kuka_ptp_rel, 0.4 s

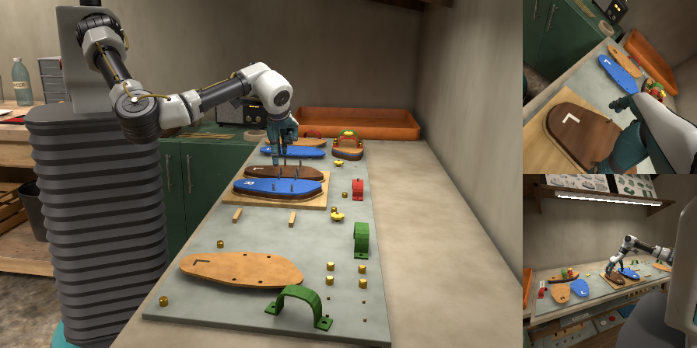R joints 14 57 99 87 -81 -52, 448 -406 84, 6 -2 -100, 49 87 1, 96, tips 15 -12 123, 24 104 125, 7 106 126, -10 41 62, -22 40 55. Torso joints 349. Base. Camera 34 -1477 429, 30 89 -33, 95 -32 -1

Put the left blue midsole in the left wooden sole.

PTP_REL {A1 0.19, A2 0.32, A3 0.26, A4 0.29, A5 -0.12, A6 0.36}
SET_ring({ring_x 0.1, ring_y 0.0, ring_z 2.2})
SET_little({little_x 0.0, little_y -0.5, little_z 2.1})
